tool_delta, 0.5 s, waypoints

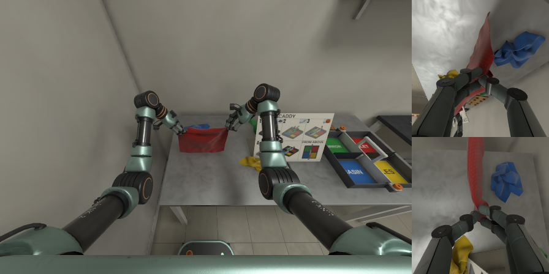R 119 487 497, -47 87 16, 4 -17 99, 0, tips 0 -9 146, 12 5 147, -12 6 146. L -120 514 495, 47 87 17, -35 1 94, 0, tips 0 5 145, 12 -5 148, -12 -6 145. Base. Head 0 49. Camera 1551, 0 75 66, 100 0 0

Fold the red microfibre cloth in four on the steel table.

R500500500t500524487i500481490m500484492 L500501500t500480488i500520490m500515493 B500500500
